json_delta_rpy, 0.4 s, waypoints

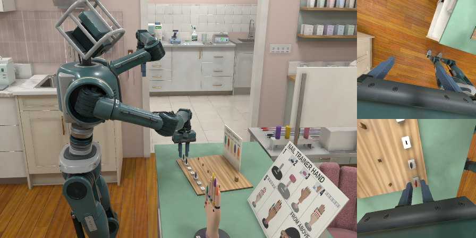R 460 69 46, 0 0 -100, -99 -12 0, 22. L 294 494 376, 0 0 -100, 0 -100 0, 110. Base. Camera 174 -1506 801, 15 93 -33, 99 -16 1

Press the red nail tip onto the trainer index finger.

{"right": {"position": {"x": -0.1, "y": 0.0, "z": 0.3}, "rotation": {"roll": -0.2, "pitch": -0.4, "yaw": 0.0}, "grip": 0.00}, "left": {"position": {"x": 0.0, "y": -0.1, "z": 0.0}}, "base": {"forward": 0.0, "left": 0.2, "turn_left": 0.0}}
